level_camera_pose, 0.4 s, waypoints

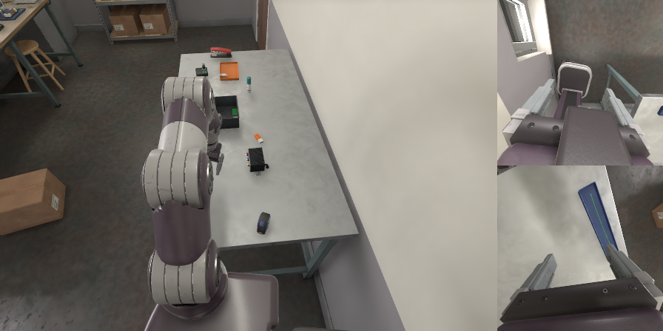R -162 732 554, -20 98 -2, -97 -19 15, 94. L -470 700 -33, 0 100 0, 7 0 100, 94. Camera 1714, 0 79 61, 100 0 0
R459683389480598498403481515094 L382675242500600500507500600094

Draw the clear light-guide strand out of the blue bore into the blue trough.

R473688403477597512426475563094
